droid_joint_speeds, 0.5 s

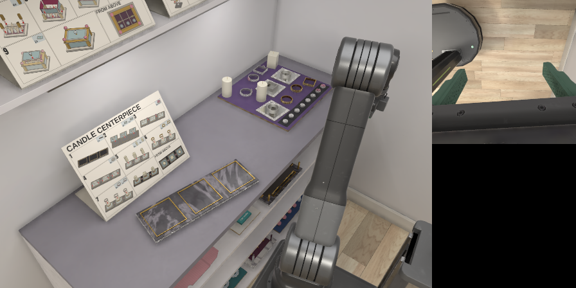R joints 78 31 77 0 72 -78, 99 -509 330, 0 0 -100, 0 -100 0, 110. Torso joints 537. Base. Camera -23 510 1107, 40 -61 -68, -84 -55 -1

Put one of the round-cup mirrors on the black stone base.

[0.00, 0.01, -0.01, 0.00, 0.00, 0.00, 0.00, 0.000, 0.002, -0.088, -0.018]
